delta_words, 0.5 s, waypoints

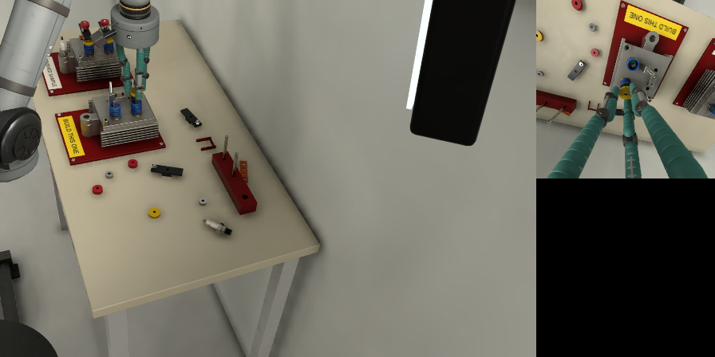R -190 815 1075, 0 100 0, -100 0 9, 24. Base. Camera 1808, 10 70 71, 99 -15 0

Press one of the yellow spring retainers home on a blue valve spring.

R right 1 down 4 away 1 tipaway 0 close 8 B500500500
